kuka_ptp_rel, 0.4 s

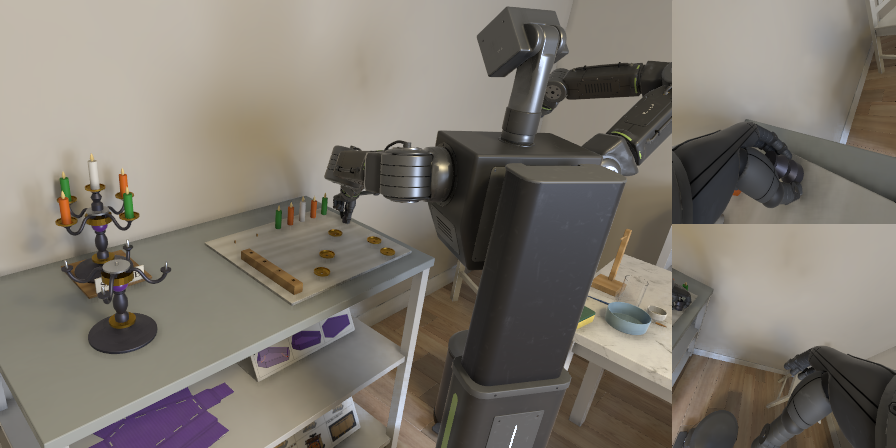R joints -9 128 15 119 99 -46 46, 482 -302 1184, 0 0 -100, 100 0 0, 81, tips 13 -10 103, 18 89 104, 3 90 105, -11 90 102, -24 88 86. L joints 75 11 -109 40 66 -36 51, 709 121 844, 0 1 -100, -100 0 0, 27, tips 13 -19 104, 20 -59 105, 5 -58 105, -9 -33 55, -18 -33 50. Torso joints 768. Base. Camera -803 594 1543, 87 -25 -42, -24 -97 9

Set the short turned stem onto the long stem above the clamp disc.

L: PTP_REL {A1 -0.02, A2 -0.02, A3 0.02, A4 -0.06, A5 0.04, A6 0.01, A7 -0.06}
L: GRIP(7.9)
L: SET_thumb({thumb_x 0.1, thumb_y -0.7, thumb_z 0.1})
L: SET_index({index_x 0.5, index_y 2.9, index_z 0.1})
L: SET_middle({middle_x 0.0, middle_y 2.0, middle_z 0.3})
